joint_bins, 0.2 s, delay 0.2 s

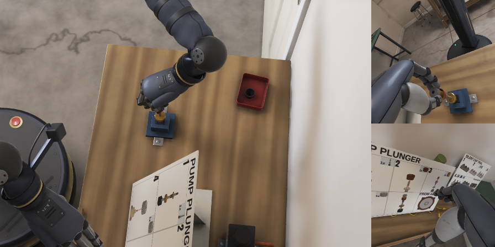R joints 97 14 -74 81 -120 93 -118, 622 -8 312, 0 0 -100, 100 0 0, 96, tips 15 -12 123, 21 106 124, 4 106 125, -13 107 122, -28 104 102. L joints 88 53 -90 68 124 -102 -109, 513 343 150, 0 0 -100, 61 80 0, 13, tips 15 -32 124, 24 -59 125, 7 -62 125, -10 -43 56, -22 -42 51. Torso joints 718. Base. Camera 927 -73 1360, -25 31 -92, 77 64 1

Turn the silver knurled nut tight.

128 128 128 128 128 128 128 255 128 128 128 128 128 128 128 128 128 128 128 128 128 128 128 125 143 133 143 133 154 167 45 128 132 128 128 125 128 128 125 128 128 128 128 128 128 128 128 128 128 128
